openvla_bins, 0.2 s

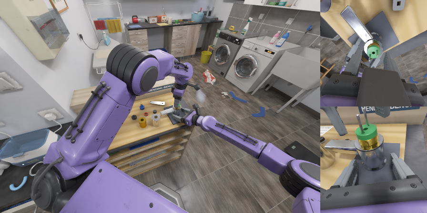R 127 45 727, -63 -24 74, 73 -51 46, 78. L 111 -28 671, 0 67 74, 39 -68 62, 54. Base. Head 26 48. Camera 610, 0 -67 -74

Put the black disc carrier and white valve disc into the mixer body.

128 128 128 128 128 128 212 109 118 114 128 145 145 147 128 128 128 128 128
